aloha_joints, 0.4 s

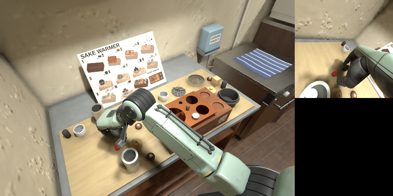R joints 44 11 99 8 -74 -12, 516 -365 105, 0 -1 -100, 85 -53 1, 29, tips 20 23 148, 20 90 150, 8 52 89, -13 48 80. Torso joints 788. Base. Camera 391 -29 651, -3 -69 -72, -99 11 -7
[0.776, 0.193, 1.734, 0.133, -1.286, -0.213, 0.25, 0.020, 0.023, 0.148, 0.020, 0.090, 0.150, 0.008, 0.052, 0.089, -0.013, 0.048, 0.080, 0.788, 0.000, 0.000, 0.000]

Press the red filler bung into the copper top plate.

[0.772, 0.189, 1.698, 0.142, -1.234, -0.216, 0.25, 0.020, 0.023, 0.148, 0.020, 0.090, 0.149, 0.008, 0.053, 0.089, -0.013, 0.048, 0.079, 0.788, 0.000, 0.000, 0.000]
